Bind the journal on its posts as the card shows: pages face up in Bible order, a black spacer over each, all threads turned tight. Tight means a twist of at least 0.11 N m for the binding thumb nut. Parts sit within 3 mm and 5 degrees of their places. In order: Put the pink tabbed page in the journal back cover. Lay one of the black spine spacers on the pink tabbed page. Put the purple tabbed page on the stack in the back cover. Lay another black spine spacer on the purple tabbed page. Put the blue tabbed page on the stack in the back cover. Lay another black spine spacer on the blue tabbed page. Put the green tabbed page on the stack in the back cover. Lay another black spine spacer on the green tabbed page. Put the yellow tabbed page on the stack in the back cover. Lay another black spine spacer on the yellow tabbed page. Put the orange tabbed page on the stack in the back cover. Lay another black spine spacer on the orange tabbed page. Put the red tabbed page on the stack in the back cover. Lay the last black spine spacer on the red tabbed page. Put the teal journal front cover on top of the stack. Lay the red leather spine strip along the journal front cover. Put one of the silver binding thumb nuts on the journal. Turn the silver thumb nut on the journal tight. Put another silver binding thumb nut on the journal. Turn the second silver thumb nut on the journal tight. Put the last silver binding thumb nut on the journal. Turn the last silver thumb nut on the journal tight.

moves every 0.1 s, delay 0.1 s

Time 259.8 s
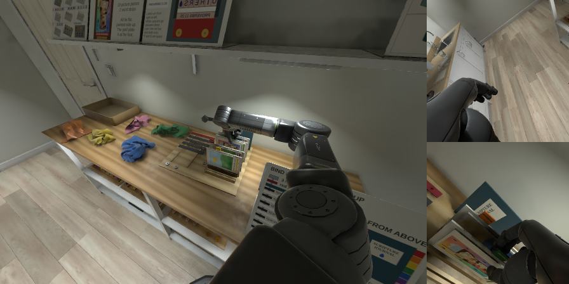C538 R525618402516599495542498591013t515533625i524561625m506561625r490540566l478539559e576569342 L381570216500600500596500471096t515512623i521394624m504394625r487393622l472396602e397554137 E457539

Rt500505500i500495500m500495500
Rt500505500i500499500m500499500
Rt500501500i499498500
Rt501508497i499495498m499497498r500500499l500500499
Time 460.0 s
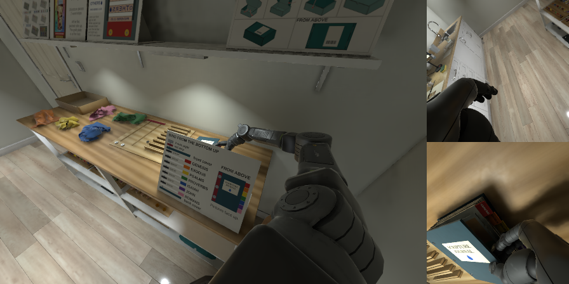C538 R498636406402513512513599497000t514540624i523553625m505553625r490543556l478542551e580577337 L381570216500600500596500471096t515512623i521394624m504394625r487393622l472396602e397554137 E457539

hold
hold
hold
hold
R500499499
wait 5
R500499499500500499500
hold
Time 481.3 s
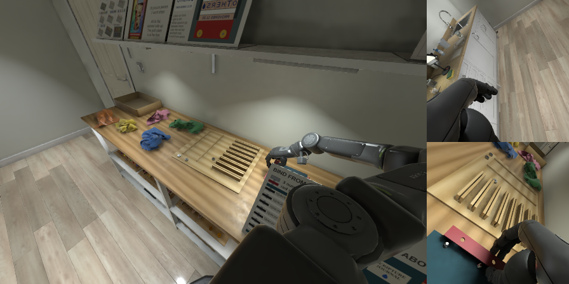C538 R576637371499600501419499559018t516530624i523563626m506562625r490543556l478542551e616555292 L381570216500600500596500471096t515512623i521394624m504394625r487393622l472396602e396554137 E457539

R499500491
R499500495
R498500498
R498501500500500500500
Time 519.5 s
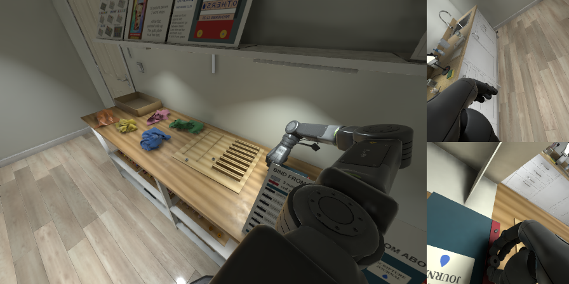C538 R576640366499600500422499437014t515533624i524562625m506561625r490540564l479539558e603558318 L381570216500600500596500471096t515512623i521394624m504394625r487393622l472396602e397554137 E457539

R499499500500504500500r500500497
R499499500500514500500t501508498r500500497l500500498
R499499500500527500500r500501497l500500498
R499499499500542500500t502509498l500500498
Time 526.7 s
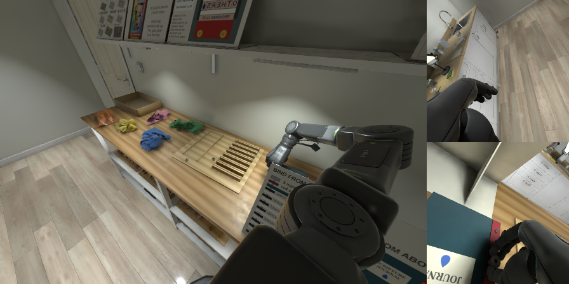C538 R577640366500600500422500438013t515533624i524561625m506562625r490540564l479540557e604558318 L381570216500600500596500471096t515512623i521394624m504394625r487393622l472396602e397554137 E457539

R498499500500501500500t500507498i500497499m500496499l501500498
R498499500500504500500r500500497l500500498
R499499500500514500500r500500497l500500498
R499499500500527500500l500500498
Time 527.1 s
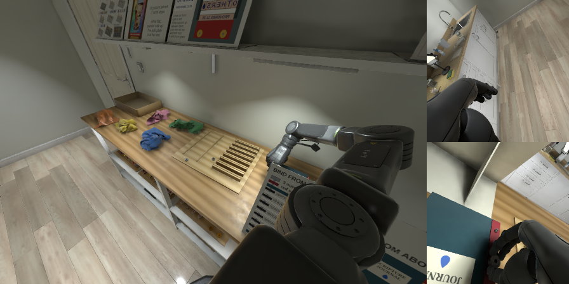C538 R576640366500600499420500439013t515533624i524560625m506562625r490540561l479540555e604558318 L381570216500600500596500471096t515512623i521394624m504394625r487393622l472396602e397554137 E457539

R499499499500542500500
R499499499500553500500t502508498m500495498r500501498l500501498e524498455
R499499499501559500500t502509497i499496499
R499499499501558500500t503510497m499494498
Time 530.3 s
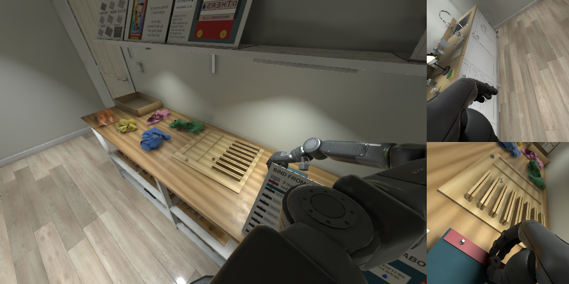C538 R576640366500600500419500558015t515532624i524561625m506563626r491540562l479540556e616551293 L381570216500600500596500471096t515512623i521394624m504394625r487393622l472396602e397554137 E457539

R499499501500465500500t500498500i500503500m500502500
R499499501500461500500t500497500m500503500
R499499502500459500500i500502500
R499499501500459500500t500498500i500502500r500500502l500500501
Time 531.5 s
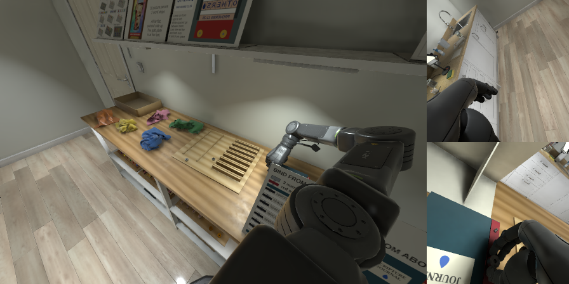C538 R576640366500600500420500439016t515531624i524562626m506561626r490540566l479539560e604558317 L381570216500600500596500471096t515512623i521394624m504394625r487393622l472396602e397554137 E457539

R499499499500542500500t501512497i499494498m499495498
R499499499500553500500m500494498r500500497l501501497
R498499499500559500500t502510497r500500497l501501497
R498499499500559500500
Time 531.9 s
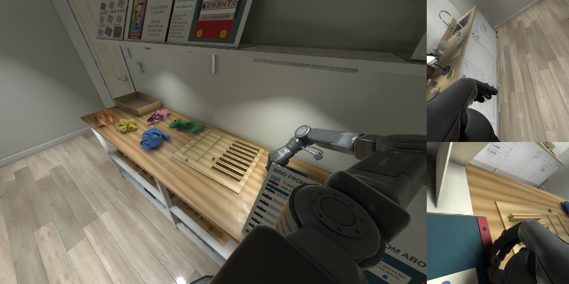C538 R576640366500600500401500487014t514533624i523562625m506561625r490540563l479539557e611558306 L381570216500600500596500471096t515512623i521394624m504394625r487393622l472396602e397554137 E457539

R498499500500550500500r500500497l500500498
R498498500500539501500t502507498i500496499m500495498
R498499500501523501500t501502500i500499500m500498500r500501500l500500501
R498499500501508500500t500499500i500501500m500501500r500500502
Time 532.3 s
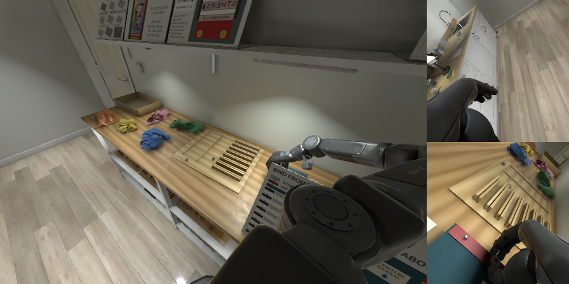C538 R576640366500600499418500557014t514533623i523562625m507562625r490540560l479540554e616550293 L381570216500600500596500471096t515512623i521394624m504394625r487393622l472396602e396554138 E457539

R499499500500490500500t500499500i500502500
R499499500500475500500t500499500i500502500m500502500
R499499501500465500500t500498500i500502500m500502500
R499499501500461500500m500502500
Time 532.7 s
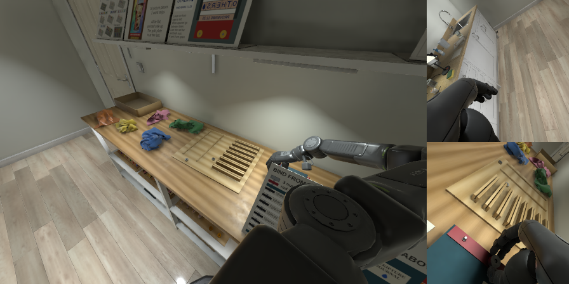C538 R576640366500600500411500546017t514531624i524564625m507563625r490540562l479540556e615553294 L381570216500600500596500471096t515512623i521394624m504394625r487393622l472396602e397554138 E457539

R499500501500459500500
R499499501500459500500m500501500
R499499501499459500500t501498500i500501500m500501500r500500502l500500502
R499499501499460499500t501502501i500498501m500497500r500500505l500499504
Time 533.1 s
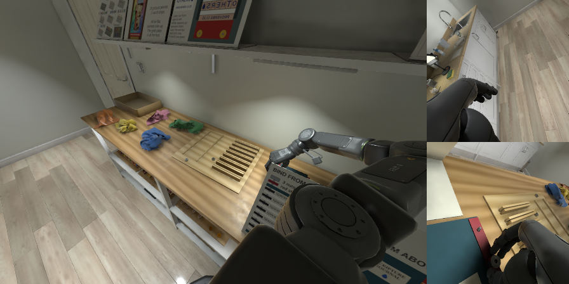C538 R576640366499600500400500492021t514529624i523565625m507565625r490540562l479540556e611558304 L381570216500600500596500471096t515512623i521394624m504394625r487393622l472396602e396554137 E457539

R499499501500462499500t501503501i500496501m500495500
R498499501500467499500i500495500m500495500
R499499500499480500500t501503500
Rt501504499i500497499m500498499r500501499
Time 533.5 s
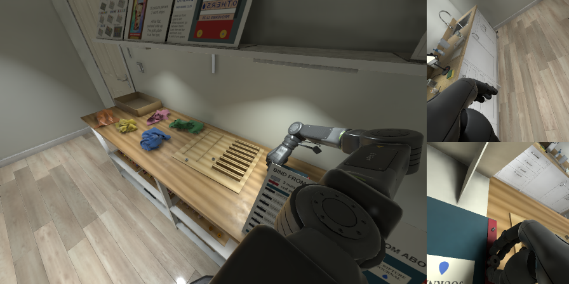C538 R576640366500600500420500440016t515531625i524562626m507562626r490540566l479539560e604559318 L381570216500600500596500471096t515512623i521394624m504394625r487393622l472396602e397554137 E457539

R500500500500499500500t501509497i499496498m500497498r500500497l501501498
hold
Rt500510497i499495499m499494498r500500497l501501497
R499499500500501499500r500500497
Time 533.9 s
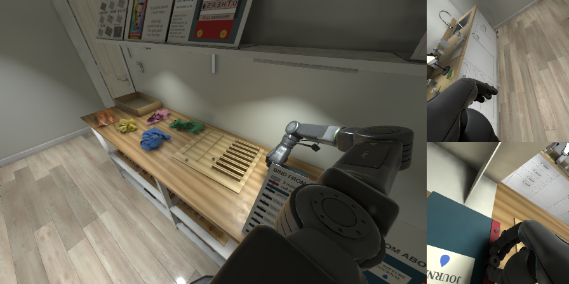C538 R576640366499600500422499438014t515533624i523561625m507562625r490540564l479539558e604559318 L381570216500600500596500471096t515512623i521394624m504394625r487393622l472396602e397554137 E457539

Rt500509498r500500497l500500498
R499499500500508500500m500495498r500500497l500500498
R499499500500520500500
R499499500500532500500r500500497l500501498
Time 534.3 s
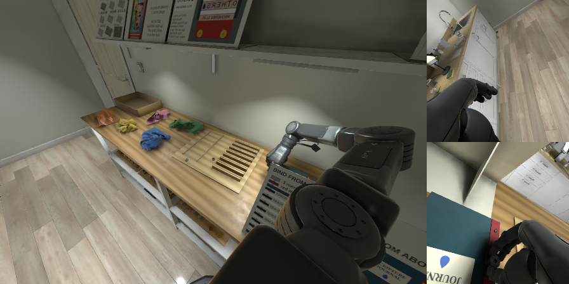C538 R577640366500600500419500441013t515533624i523560626m506561625r490540561l479540555e604558317 L381570216500600500596500471096t515512623i521394624m504394625r487393622l472396602e397554137 E457539

R499499499500540500500t501510497i499495498l500501498
R499499499500544500500t502511497m500494498r500501497l500501498e519501463
R499499500500546500500t503512496i499494498m500493497l500501498
R498499500501543500500t504512496
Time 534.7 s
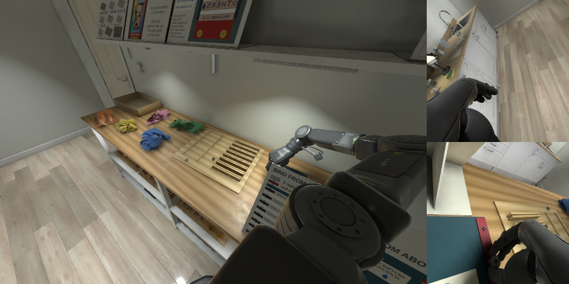C538 R576640366500600499401500488012t513533624i523560625m506561625r490540558l479541553e611558306 L381570216500600500596500471096t515512623i521394624m504394625r487393622l472396602e397554137 E457539

R498499500501538500500r499501499
R499499500500527500500
R499499500500514500500
Rr500502499l500500499
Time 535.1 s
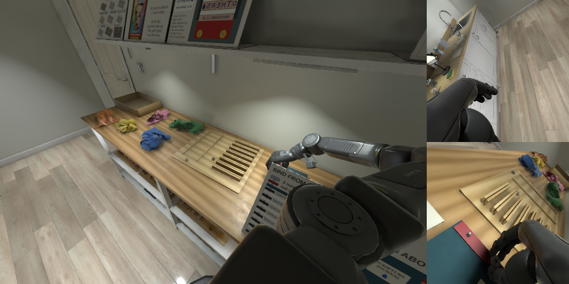C538 R576640366500600499408500539012t513534624i524560625m506561625r490541556l478542552e615555295 L381570216500600500596500471096t515512623i521394624m504394625r487393622l472396602e396554138 E457539

hold
hold
hold
R499499500500501500500t502509497i499495498m500495498
R499499500500500500500t501503499i500498499m500498499
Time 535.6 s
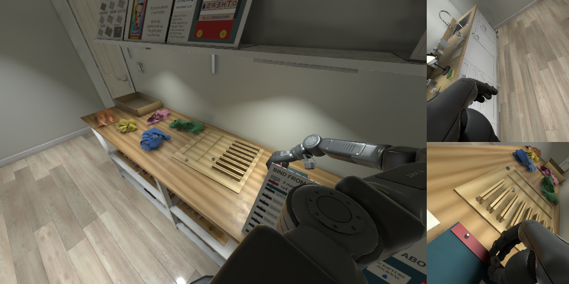C538 R576640366500600500409500542012t514534624i524560625m506561625r490543556l478542551e615555294 L381570216500600500596500471096t515512623i521394624m504394625r487393622l472396602e396554137 E457539

R499499501500488500500t500499500i500501500m500501500
R499499501500474500500t500499500i500502500m500501500
R499499501500462500500t500498500i500502500m500502500
R499500501500456500500t500498500i500502500m500502500
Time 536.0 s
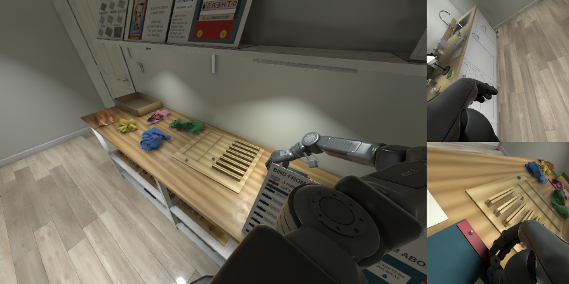C538 R576640366500600500402500521016t514532624i524562625m506563625r490543556l478542551e614557297 L381570216500600500596500471096t515512623i521394624m504394625r487393622l472396602e397554138 E457539

R499500502500454500500t500496500i500504500m500504500r500499501l500499501
R498499502500455499500i500504500m500503500r500499502l500499503
R498499501500459499500t501497500r500498506
R498499500499466499500t501503500i500497500m500496500r500498510l501498508
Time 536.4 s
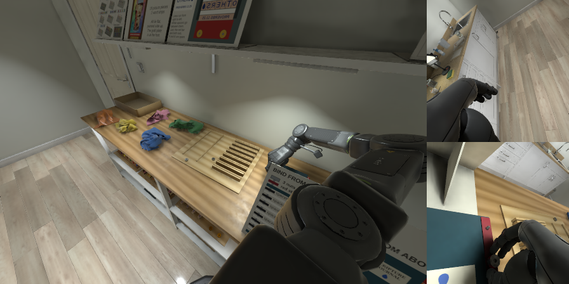C538 R576640366500600500409500459024t514528624i524566625m506567625r490542557l478541552e608559310 L381570216500600500596500471096t515512623i521394624m504394625r487393622l472396602e396554137 E457539

R499499500499480500500t501505500i500495500m500495500
R499499500500492500500m500495500
Rt500504500i500495500m500495500r500500501
Rt500499500i500495500m500499500
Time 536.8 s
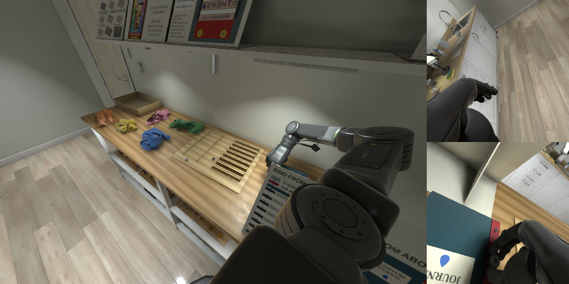C538 R576640366499600500421500438016t515531624i524562625m506562626r490540566l479539559e604559318 L381570216500600500596500471096t515512623i521394624m504394625r487393622l472396602e397554137 E457539

Rt501500500i499499500m500499499
Rt501511497i499496498m500494497r500500499l500500499
Rt502522492i498491496m500489495r500500497l501500497
hold
Rt502519493r500500497l501501497
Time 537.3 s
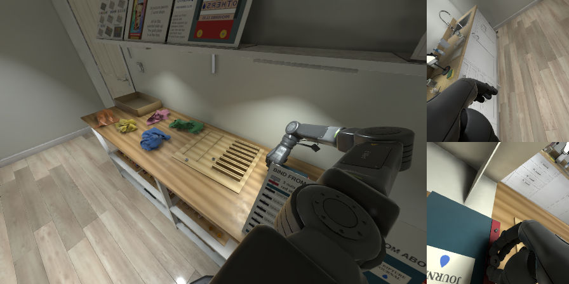C538 R576640366500600500421500438012t515533624i524560625m506561625r490540564l479539558e604559318 L381570216500600500596500471096t515512623i521394624m504394625r487393622l472396602e397554137 E457539

Rt501518494r500500497l501501497
Rr500500497
Rr500500497l500500498
Rr500500497l500500498
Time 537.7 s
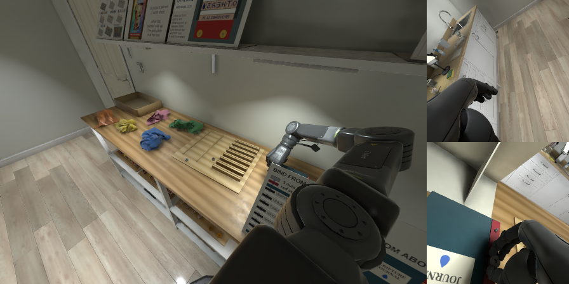C538 R576640366500600500421500438012t516533624i524560625m506561625r490540561l479540554e604559318 L381570216500600500596500471096t515512623i521394624m504394625r487393622l472396602e397554137 E457539

hold
Rr500501497l500501498
hold
hold
R499499500500502499500
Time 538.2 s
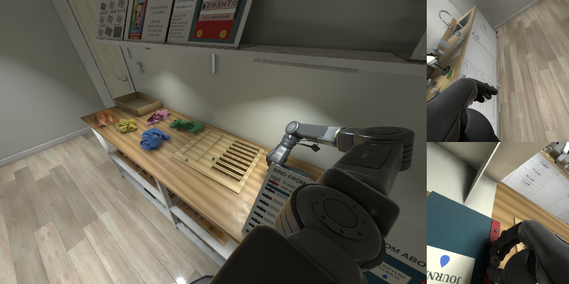C538 R576640366500600500421500438012t516533624i524560625m506561625r490541557l479540552e604559318 L381570216500600500596500471096t515512623i521394624m504394625r487393622l472396602e397554137 E457539

R499499500500504499500r499501499l500501499
R499499500500509500500
R499499500500513500500
R499499500500516500500r500502499
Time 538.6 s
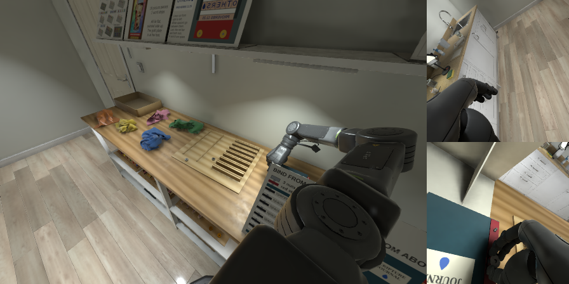C538 R576640366500600500418500443012t515533624i524560625m506561625r490542556l478541551e605559316 L381570216500600500596500471096t515512623i521394624m504394625r487393622l472396602e397554137 E457539

R499499500500517500500
R499499500500518500500
R499499500500518500500t503519493m499489495
R499499500500514500500t503520493i498491497
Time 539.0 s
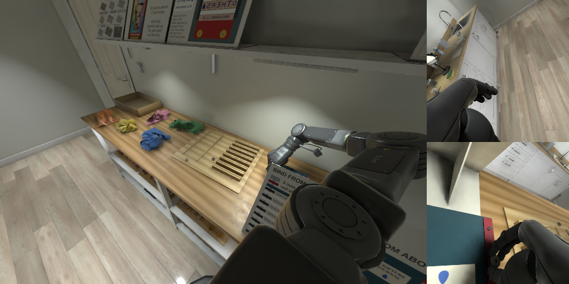C538 R576640366500600500407500464012t514533624i524559625m506561625r490543556l478542551e608559312 L381570216500600500596500471096t515512623i521394624m504394625r487393622l472396602e397554137 E457539

R499499500500509500500
R499499500500506500500t504521492m500488495
R499499500500506500500
R498498500500506500500t505522492i498490497
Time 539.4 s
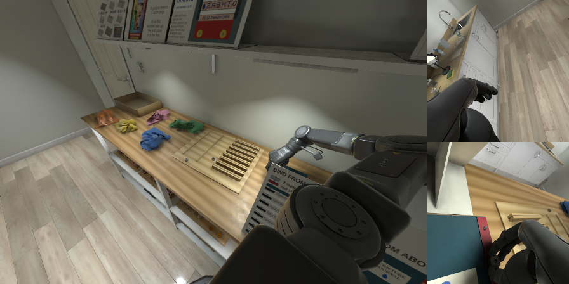C538 R576640366500600500402500478011t513534624i524559625m506561625r490543556l478542551e610559308 L381570216500600500596500471096t515512623i521394624m504394625r487393622l472396602e396554137 E457539

R498499500500506500500
R499499500500510500500t505523491m499487494
R499499500500515500500i497490496
R499499500500518500500
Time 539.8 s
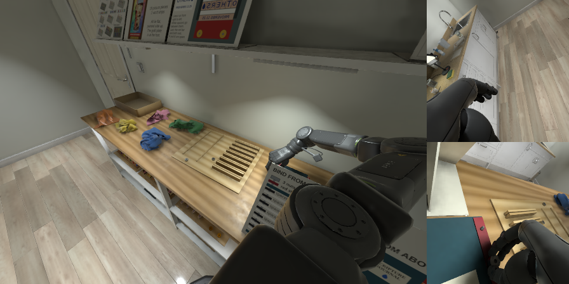C538 R576640366499600500401499489011t514534624i525559625m507561625r490543556l478542551e611558306 L381570216500600500596500471096t515512623i521394624m504394625r487393622l472396602e396554137 E457539

R499499500500518500500t505524490i497489495
R499499500500518500500t505525490
R499499500500518499500i498488495m499487494
R499498500500518499500
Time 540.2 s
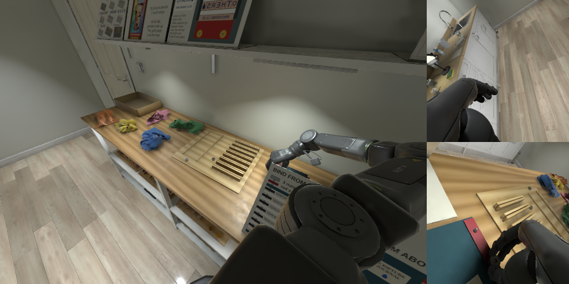C538 R576640366499600500401499514011t514534624i524559625m506560625r490543556l478542551e613557300 L381570216500600500596500471096t515512623i521394624m504394625r487393622l472396602e396554137 E457539

R499498500500518500500
R498499500500518500500
R498499500501517500500
R498498500501512500500t507525489
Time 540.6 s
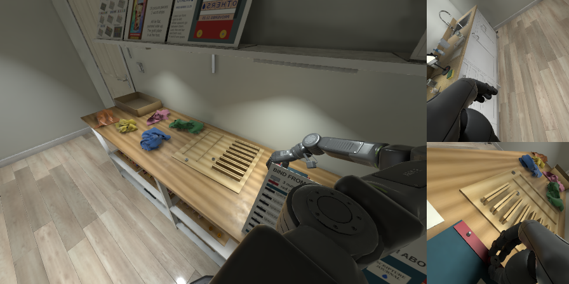C538 R576640366500600499407500538010t513535623i525559625m505560625r490543556l478542551e615555295 L381570216500600500596500471096t515512623i521394624m504394625r487393622l472396602e396554137 E457539

R499498500500507500500
R499499500500504500500
R499499500500504500500
R498498500500504500500
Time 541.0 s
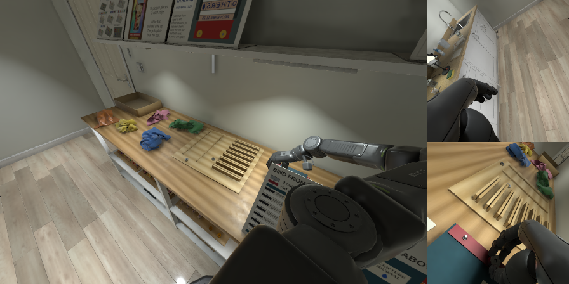C538 R576640366499600500413500549009t513535623i525559625m505560625r490543556l478542551e615553293 L381570216500600500596500471096t515512623i521394624m504394625r487393622l472396602e396554137 E457539

R499499500500499500500
hold
Rt509524490i496488495
hold
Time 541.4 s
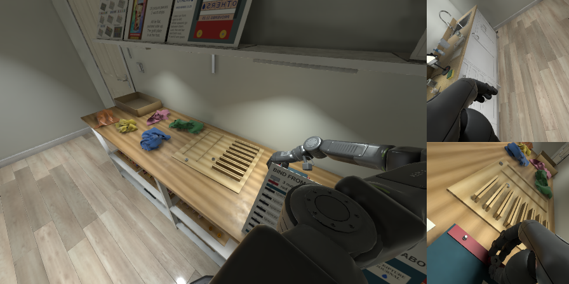C538 R576640366499600500413499550009t513535623i525559625m505560625r490543556l478542551e616553293 L381570216500600500596500471096t515512623i521394624m504394625r487393622l472396602e396554137 E457539

hold
R499499500500502500500
R499499500500504500500
R499499500500506500500
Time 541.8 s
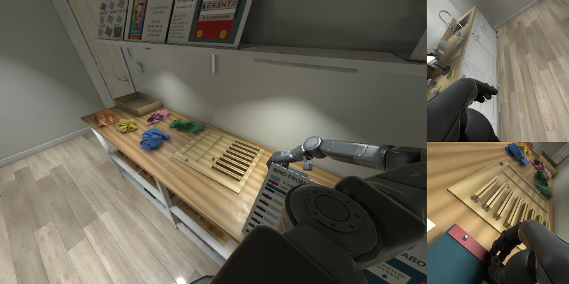C538 R576640366499600500413499550010t515535623i524559625m505560625r490543556l478542551e616553293 L381570216500600500596500471096t515512623i521394624m504394625r487393622l472396602e396554137 E457539

R499499500500507499500
R499499500500508499500
R499499500500509500500
R499499501500509500500
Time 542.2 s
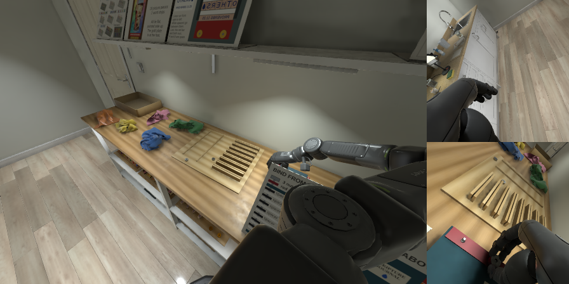C538 R576640366500600500419500559010t515535623i524559625m505560625r490543556l478542551e616551292 L381570216500600500596500471096t515512623i521394624m504394625r487393622l472396602e396554137 E457539

R499499501500508500500
R499499501500506500500
R499499500500504500500
hold
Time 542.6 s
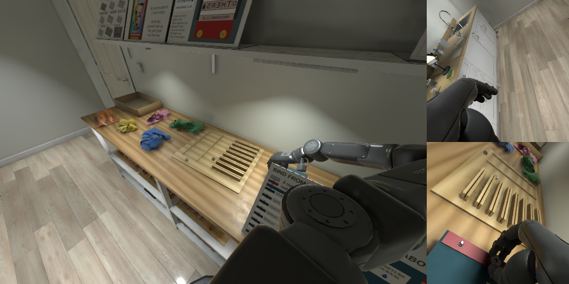C538 R576640366499600500425499566010t514535623i524559625m505560625r490543556l478542551e616548292 L381570216500600500596500471096t515512623i521394624m504394625r487393622l472396602e397554138 E457539

hold
R499499501500502500500
R499499501500505500500
R499499501500507500500
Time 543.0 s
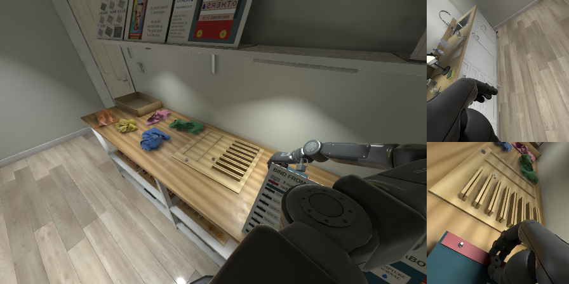C538 R576640366499600500426499567010t514535623i524559625m505560625r490543556l478542551e616548292 L381570216500600500596500471096t515512623i521394624m504394625r487393622l472396602e396554137 E457539

R499499500500508500500
R499499500500507500500
R499499500500505500500
hold
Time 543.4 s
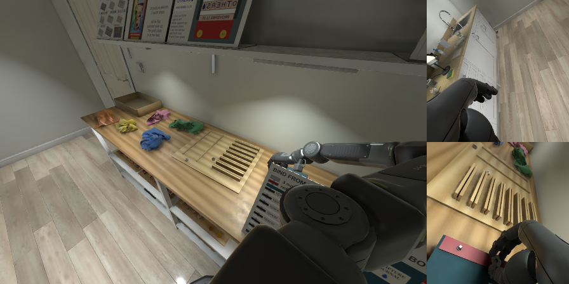C538 R576640366499600500433499574010t513535623i524559625m505561625r490543556l478542551e615545292 L381570216500600500596500471096t515512623i521394624m504394625r487393622l472396602e396554137 E457539

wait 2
R499499501
hold
R500499501
R500499501500501499500
hold
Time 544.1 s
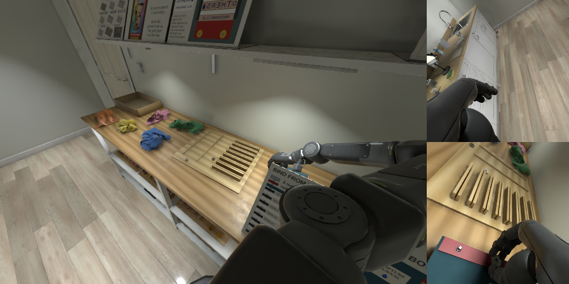C538 R576640366499600501434499575010t513535623i524559624m505561625r490543556l478542551e615545292 L381570216500600500596500471096t515512623i521394624m504394625r487393622l472396602e396554138 E457539

Rt508524490i497487495m501485493
hold
Rt506518493i498490497m500489495
R499499500499502500500t502507498i499497499m499496498
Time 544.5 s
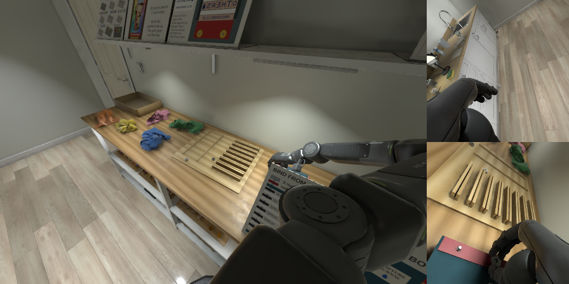C538 R576640366500600501434499575010t513535623i524559625m506561625r490543556l478542551e615544293 L381570216500600500596500471096t515512623i521394624m504394625r487393622l472396602e396554137 E457539

R499499500499500499500t500499500i500501500m499500500
R500499502499488499500m499501500
R500499503500474499500t501498500i500502500m499501500
R500499503500461500500t500498500i500502500m500502500
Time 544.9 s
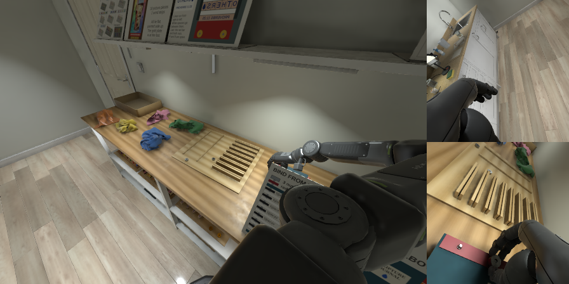C538 R577640366501600500427501568014t513533624i524561625m505562625r490543556l478542551e615545293 L381570216500600500596500471096t515512623i521394624m504394625r487393622l472396602e397554138 E457539

R500500502500453500500t500495500i500505500m500505500r500499501l500499501
R499499502500450500500t501495500i499506500m501504500r500499502
R499499502499449500500i499505500m501502500r500498506l500499504
R498499501499449500500t501498501r500499504l500499504
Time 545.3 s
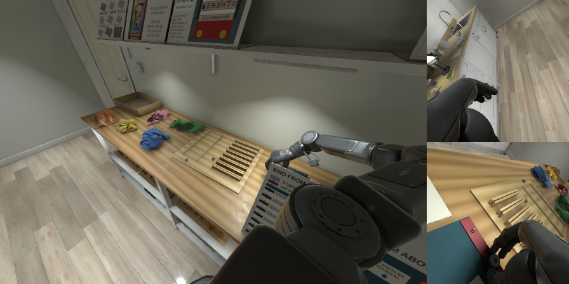C538 R577640367501600501401501511024t514528624i524566625m505567625r490542557l478541552e614558298 L381570216500600500596500471096t515512623i521394624m504394625r487393622l472396602e396554137 E457539

R498499501499451500500i500500501m501500500r500498507l501499506
R499499500500456500500r500499505
R499499500500465499500t501503500i500498500m500497500r500499505l501499504
R499499500500479499500t501506500i500493500m500495500r500500502
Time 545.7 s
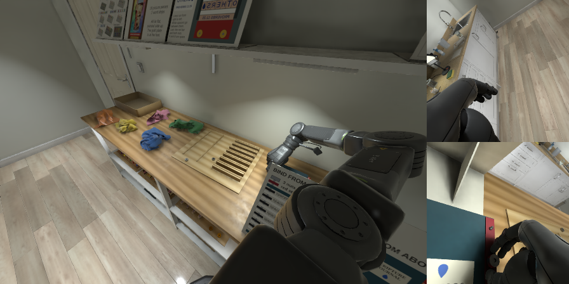C538 R577640367499600501414500449026t514527625i524568626m506567625r490540565l479539558e607559313 L381570216500600500596500471096t515512623i521394624m504394625r487393622l472396602e397554137 E457539

Rm500495500
Rt500505500i500494500m500495500
Rt500505500i500498499m500494500
Rt500501500i500496499m500499500
